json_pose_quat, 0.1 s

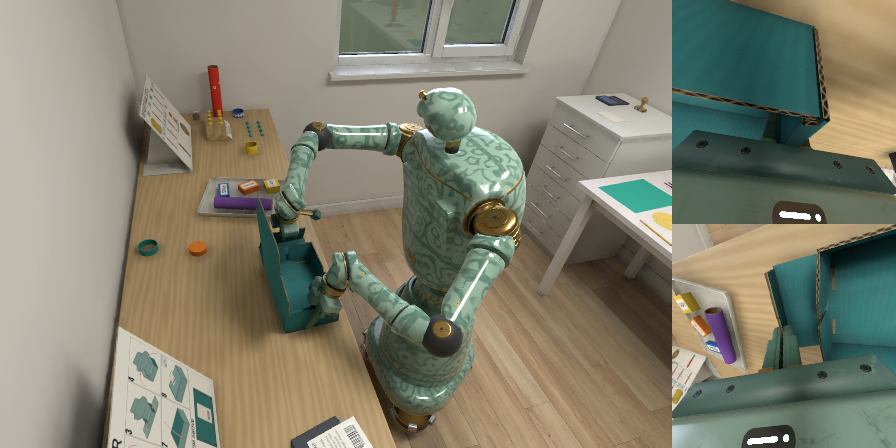R 551 -147 101, 0 -45 -89, -1 89 -45, 2. L 556 157 25, 45 0 -89, -1 100 0, 9. Base. Camera 792 873 972, -30 -72 -62, -94 33 6
{"right": {"position": [0.551, -0.147, 0.101], "rotation": [0.002, 0.004, -0.973, 0.229], "gripper": 0.002}, "left": {"position": [0.556, 0.157, 0.025], "rotation": [0.232, -0.004, 0.973, 0.000], "gripper": 0.009}, "base": [0.000, 0.000, 0.000]}

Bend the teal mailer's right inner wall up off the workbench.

{"right": {"position": [0.552, -0.131, 0.126], "rotation": [-0.005, 0.007, -0.976, 0.219], "gripper": 0.000}, "left": {"position": [0.556, 0.156, 0.017], "rotation": [0.239, -0.002, 0.971, -0.001], "gripper": 0.000}}
